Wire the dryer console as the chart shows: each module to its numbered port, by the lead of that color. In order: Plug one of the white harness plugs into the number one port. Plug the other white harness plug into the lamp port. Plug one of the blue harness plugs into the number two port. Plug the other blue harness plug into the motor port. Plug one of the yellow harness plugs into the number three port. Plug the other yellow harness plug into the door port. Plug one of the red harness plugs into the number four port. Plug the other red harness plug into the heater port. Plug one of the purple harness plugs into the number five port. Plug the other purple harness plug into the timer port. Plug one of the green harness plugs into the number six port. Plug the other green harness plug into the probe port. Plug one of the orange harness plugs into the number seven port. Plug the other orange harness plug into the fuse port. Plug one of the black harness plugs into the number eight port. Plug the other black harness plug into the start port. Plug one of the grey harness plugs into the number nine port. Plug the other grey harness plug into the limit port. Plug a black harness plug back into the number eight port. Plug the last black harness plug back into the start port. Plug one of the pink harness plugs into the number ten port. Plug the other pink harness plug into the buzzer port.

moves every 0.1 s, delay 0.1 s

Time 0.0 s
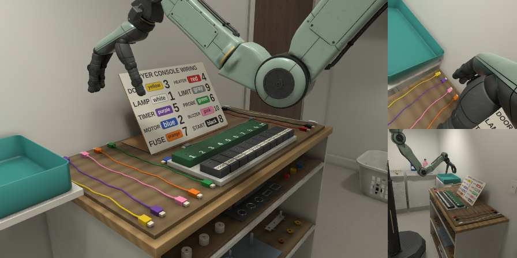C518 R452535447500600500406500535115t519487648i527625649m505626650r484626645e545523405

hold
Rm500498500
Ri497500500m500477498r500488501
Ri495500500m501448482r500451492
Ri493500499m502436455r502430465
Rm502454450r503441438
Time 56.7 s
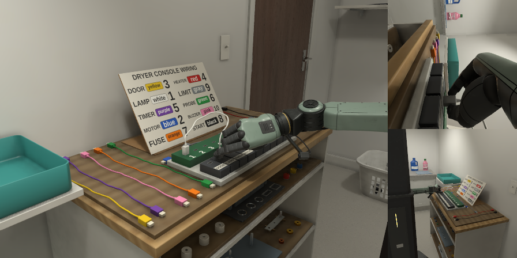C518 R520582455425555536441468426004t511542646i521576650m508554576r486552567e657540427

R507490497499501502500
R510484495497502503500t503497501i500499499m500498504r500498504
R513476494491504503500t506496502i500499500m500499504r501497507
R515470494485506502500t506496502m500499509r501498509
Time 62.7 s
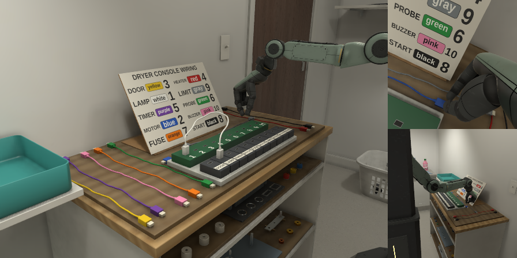C518 R551580553499595468427522565000t520545649i522567650m508552589r486549580e652516515

hold
hold
R500500500
R498502498
R494505494
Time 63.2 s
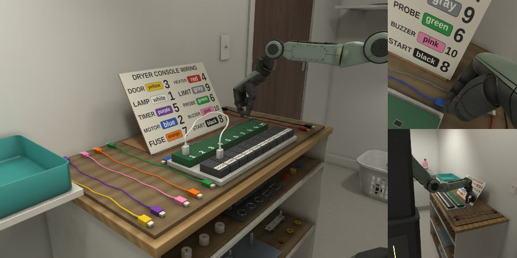C518 R551580553500595467427522565000t520545649i522567650m508552589r486549580e652515515

R489508490
R484512485
R484515484
R488516489500499501500
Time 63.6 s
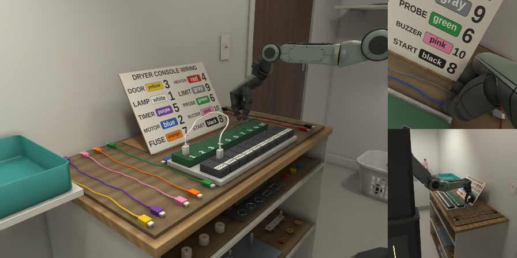C518 R546584549500594467427522565000t520545649i522567650m508552589r486549580e648513514

R495516495
R501512501
R506508506
R510504511
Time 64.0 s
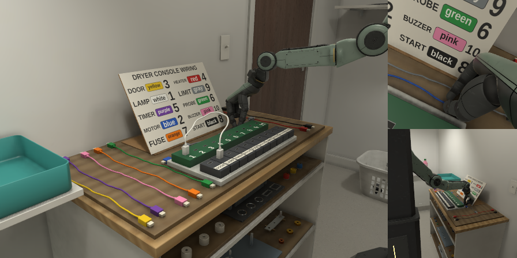C518 R543591546500594467426522564000t520545648i522567650m508552589r486549580e644509514

R513501514
R514500516
R515500516501501500500
R517500515502503501500
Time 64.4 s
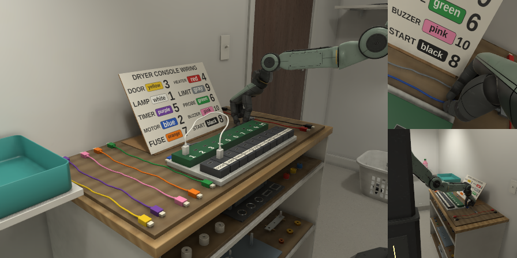C518 R548592552499594467426522564000t520545649i522567650m508552589r486549580e648512516

R518500513503506503500
R521500510505511505500
R522501506507517505500
R520501502506522503500
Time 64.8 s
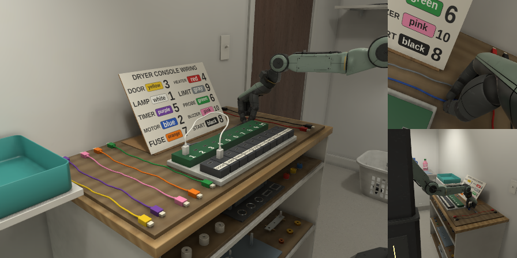C518 R556592558492596472432515572000t520545649i522567650m508552589r486549580e658520513

R517501499505524502500
R515501497505526502500
R515501494505527502500
R518501492505526501500
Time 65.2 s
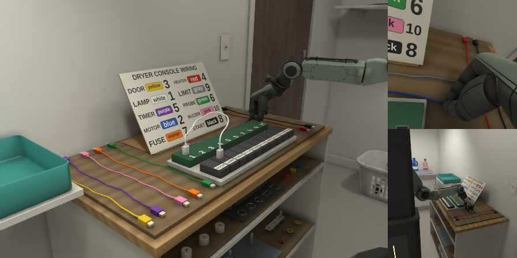C518 R564592559480597485462506592000t520545649i522567650m508552589r486549580e668528504

R521500489504525501500
R522500486502525501500
R522500483500525500500
R522501480499526499500
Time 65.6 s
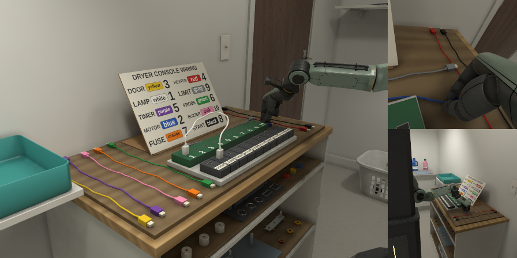C518 R572592555474597499500501600000t520545649i522567650m508552589r486549580e672531497

R520501478500526499500
R519500477500524499500
R519500477500521499500
R519500478500518498500
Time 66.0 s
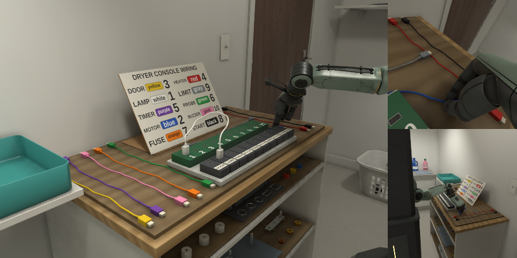C518 R582592547476597509537501593000t520545649i522567650m508552589r486549580e672532492

R520500479500514498500
R520500479500512499500
R520501478500510499500
R520501478499508499500
